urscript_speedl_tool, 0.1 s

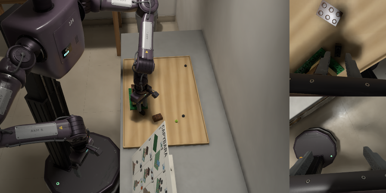R -280 1159 700, 0 100 0, -37 0 -93, 110. L -46 1226 1070, 0 100 0, -67 0 -74, 32. Base. Camera 1286, -2 73 68, 100 3 0

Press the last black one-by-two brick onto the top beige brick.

speedl(in_tool([0.000, 0.000, 0.000, 0.00, 0.00, 0.00]), a=5) # right
rq_move(0) # right
speedl(in_tool([0.000, 0.000, 0.000, 0.00, 0.00, 0.00]), a=5) # left
rq_move(182) # left
set_base([0.000, 0.000, 0.00])
